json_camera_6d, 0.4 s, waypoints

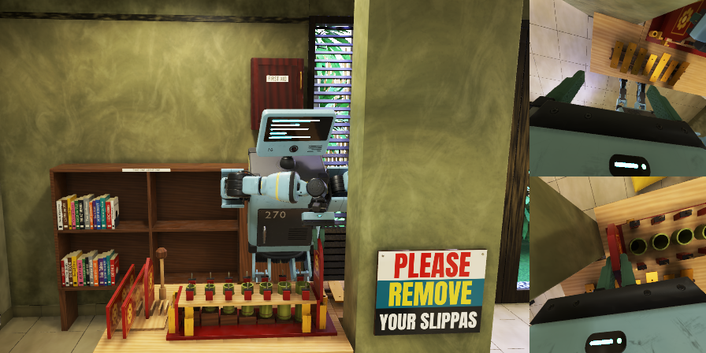R 192 249 1634, 1 99 -17, -100 0 -7, 11. L 389 15 1771, -1 99 17, -100 0 -7, 110. Base. Camera 1538, 1 -99 -17
{"right": {"position": [0.192, 0.249, 1.634], "rotation": [0.067, -0.167, -0.984, -0.998, -0.001, -0.067], "gripper": 0.011}, "left": {"position": [0.389, 0.015, 1.771], "rotation": [0.073, 0.167, -0.983, -0.997, 0.003, -0.074], "gripper": 0.110}, "base": [0.000, 0.000, 0.000]}

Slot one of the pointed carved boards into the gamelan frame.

{"right": {"position": [0.191, 0.256, 1.636], "rotation": [0.072, -0.155, -0.985, -0.997, -0.014, -0.070], "gripper": 0.000}, "left": {"position": [0.389, 0.014, 1.771], "rotation": [0.073, 0.167, -0.983, -0.997, 0.003, -0.073], "gripper": 0.110}, "base": [0.000, 0.000, 0.000]}
